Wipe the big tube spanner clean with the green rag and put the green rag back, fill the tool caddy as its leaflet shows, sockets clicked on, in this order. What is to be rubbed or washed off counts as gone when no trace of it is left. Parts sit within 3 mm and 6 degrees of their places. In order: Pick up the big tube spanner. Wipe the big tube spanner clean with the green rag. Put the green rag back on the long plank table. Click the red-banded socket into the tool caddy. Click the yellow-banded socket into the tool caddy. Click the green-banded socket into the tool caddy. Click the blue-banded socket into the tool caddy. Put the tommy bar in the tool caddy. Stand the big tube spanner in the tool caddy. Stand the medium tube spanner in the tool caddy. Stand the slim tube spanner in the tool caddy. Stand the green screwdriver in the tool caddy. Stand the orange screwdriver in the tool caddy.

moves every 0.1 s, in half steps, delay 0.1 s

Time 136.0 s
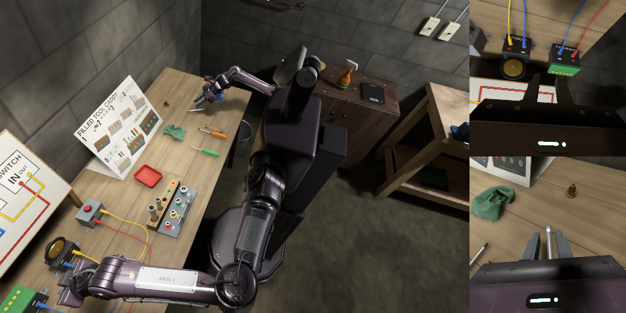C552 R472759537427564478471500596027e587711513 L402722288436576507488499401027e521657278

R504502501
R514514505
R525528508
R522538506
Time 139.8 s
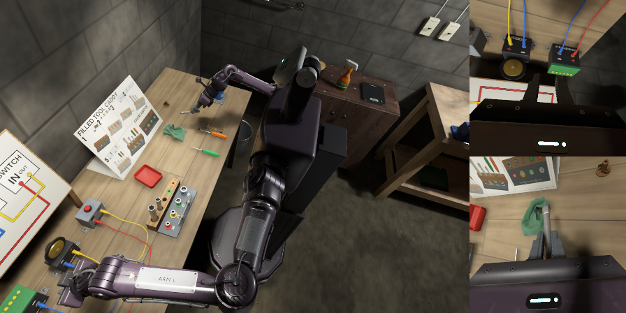C552 R471744503441578481511531594012e585710515 L402722288436576507488499401027e521657278

R492476421479524481500e443458535
R492476418479524481500e435468525
R492476418479524481500e426476514
R491478420479524481500e418482502
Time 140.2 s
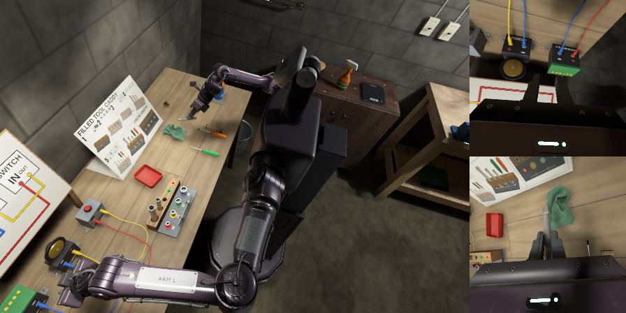C552 R469739485449584480533541585012e573701522 L402722288436576507488499401027e521657278

R491480420479524479500e416488495
R491478420479524479500e416488490
R491480420479524481500e420482488
R492482418479524481500e423474488
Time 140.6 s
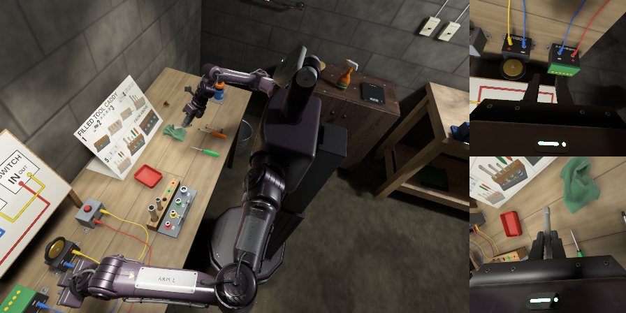C552 R466735467459588475555546570012e555697522 L401722288436576507488499401027e521656278

R492482418480524480500e424468486
R491482420480524480500e428472479
R489484418479524481500e432474474
R491484417479524481500e436474473
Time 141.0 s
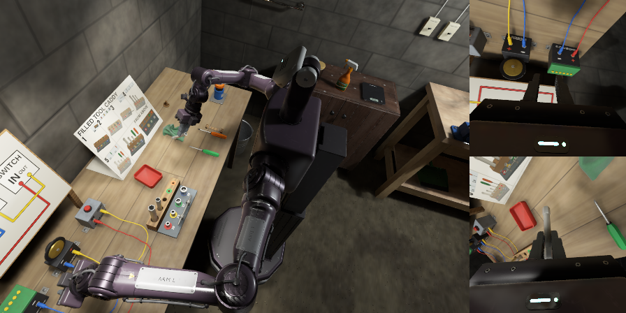C552 R464731449467589469573545551012e539691518 L402722288436576507488499401027e521656278

R492484418480524480500e440472471
R492486418480524480500e444470469
R491488420479524481500e448470468
R489490418479524481500e453470469
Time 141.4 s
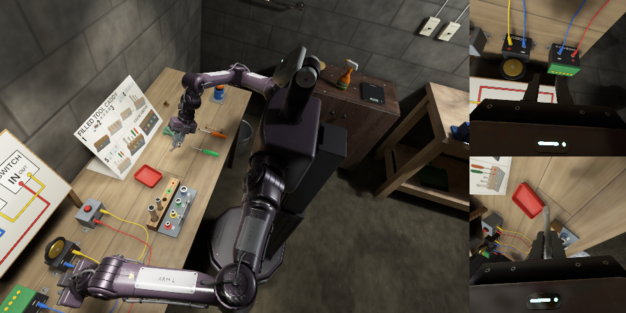C552 R461729430474588461587539530012e526685512 L401722288436576507488499401027e521656277

R489490418479524481500e454472465
R489492418479524481500e458476463
R489494418481524483500e461488457
R489498418482524481500e464508450
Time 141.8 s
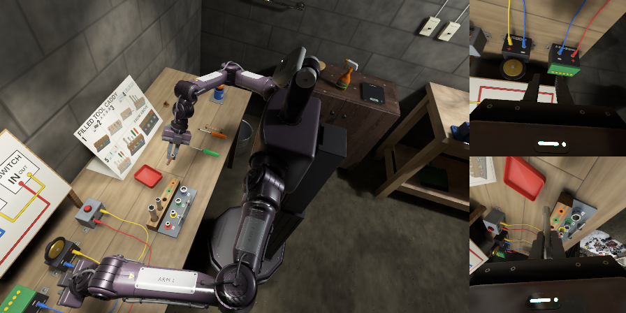C552 R458727412479585452596528508012e517679505 L402722288436576507488499401027e521656277

R491502417480524480500e468520445
R489508418479524481500
R489516421481524483500e481540443
R490530424481522483500e487548443
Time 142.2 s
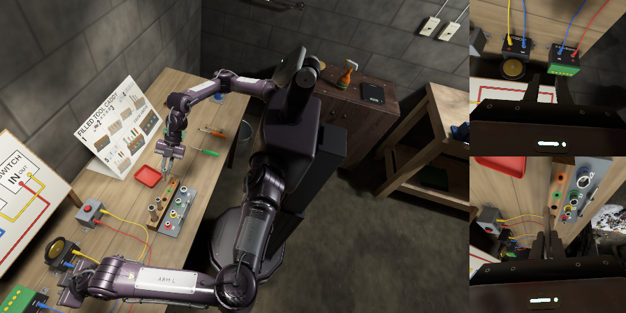C552 R455729393482581444598512487012e510682494 L401722288436576507488499401027e521656277

R491544431482520484500
R496546456490514491500
R500538482496506496500
R501520499
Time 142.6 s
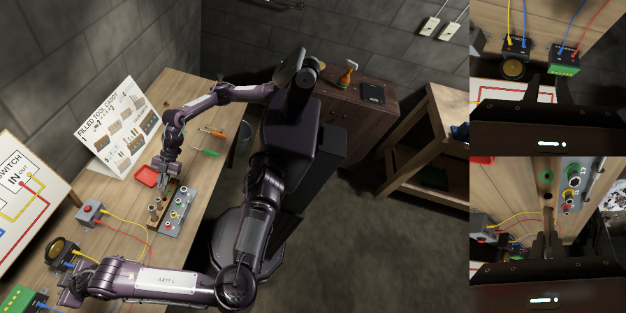C552 R453738380483577438597500474012e508691484 L401722288436576507488500401027e521656277

R503506503
hold
hold
R507502504500502500500
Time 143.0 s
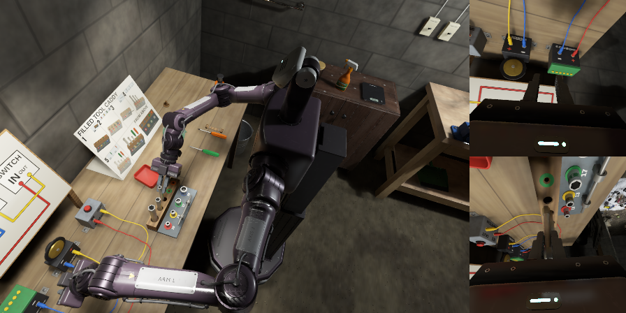C552 R453740380483576438596500474012e509693483 L402722288436576507488499401027e521656277

R512506508
R512508511
R510508509
R509510505
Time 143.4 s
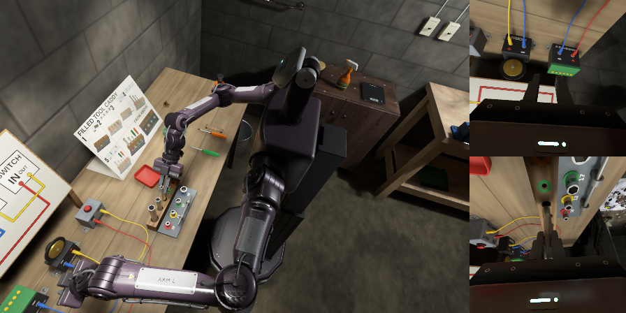C552 R455742381482577438596500473012e510694485 L402722288436576507488499401027e521656277

R504514501
R501522501
R501530501
R501536501
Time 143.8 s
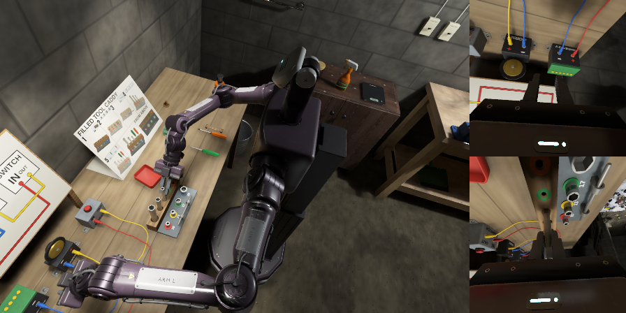C552 R455746382483577438596500473012e511696485 L402722288436576507488499401027e521656277

R504538501
R504530501
R501518501
R501510501
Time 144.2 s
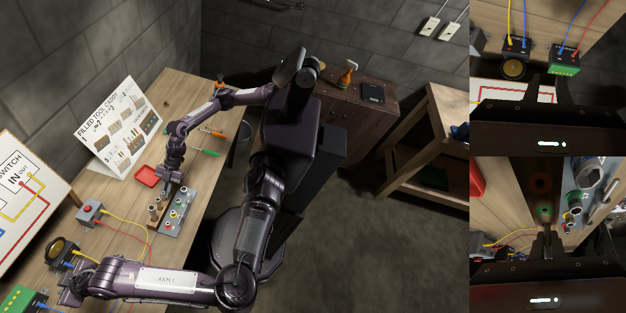C552 R455754382482576438596500473012e513699484 L402722288436576507488499401027e521656277

hold
hold
hold
R504504501500502500510
hold
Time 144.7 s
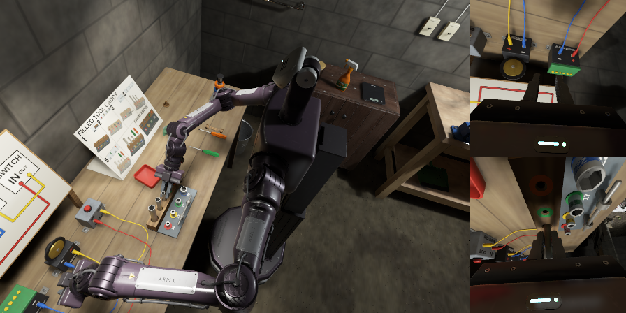C552 R455754382482576438596500473012e513699484 L402722288436576507488499401027e521656277

hold
hold
hold
R501498501
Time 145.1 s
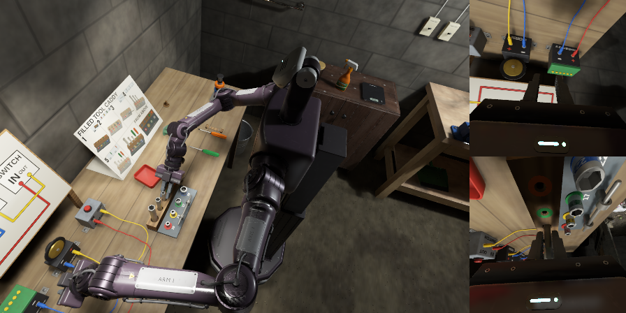C552 R455755382482576438596500472022e513700484 L402722288436576507488499401027e521656277

hold
hold
hold
hold
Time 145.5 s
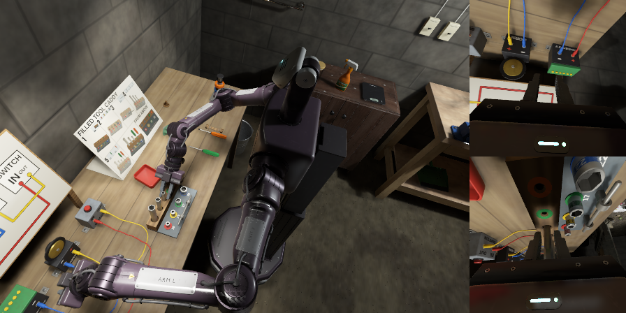C552 R455755382482576438596500472022e513700484 L402722288436576507488499401027e521656277

R505482510 L515500516
R508466521 L530502535
R510450531 L547504555
R515442535500498500515 L561508573
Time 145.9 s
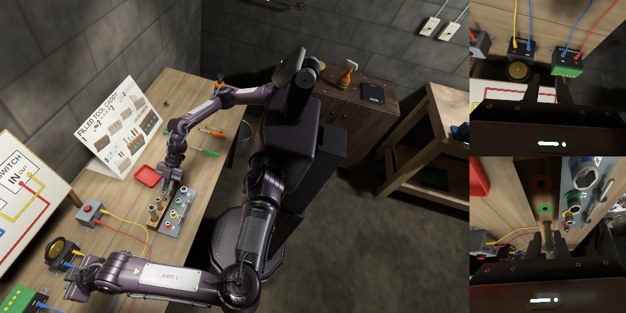C552 R456750384482576438596500472022e514699487 L405723293436576507488499401027e523653277

R515438537503496503500 L566512580
R514440542504496504500 L563516580
R518446558507492507500e505462539 L562518578
R525454578513486509500 L563522577
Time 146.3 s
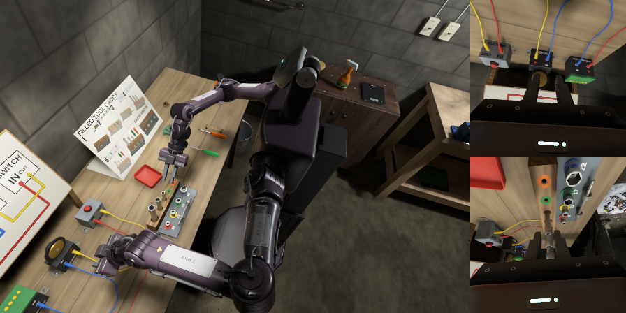C552 R458737393481577439597503474028e515694494 L419726310435576507489499401027e528646277

R528464592516482512500 L564524578
R530476596516482515500 L563530577
R532486597516480515500 L557540572
R530492599516480515500 L551548563
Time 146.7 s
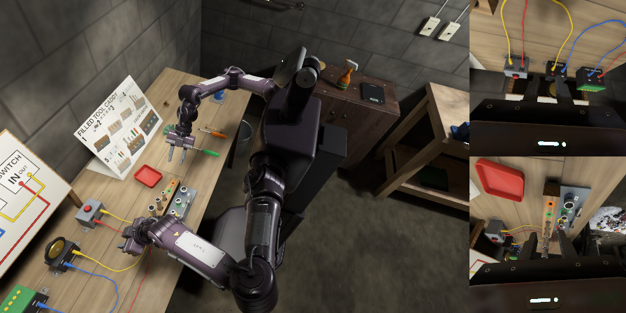C552 R464730413481582446598515488037e520686506 L432732327435576507489499401027e529645278

R529498597518480513500 L534544540
R530502599519480514500 L518536519
R530506599518480516500 L507520507
R530510599518480516500
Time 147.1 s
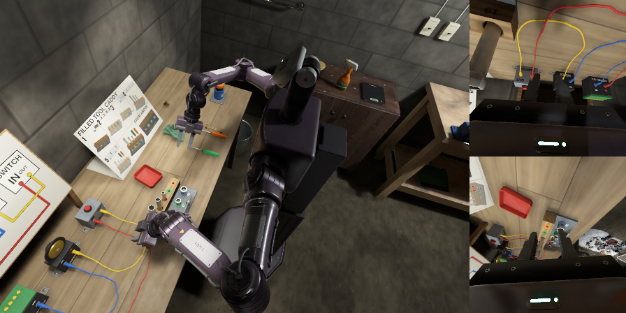C552 R470730435478587455596527506037e532681518 L438741334436576507489499401027e525650277

R529516597518480516500e569480537
R529524595518480516500e570478533
R527534590518482513500
R523540579515484510500
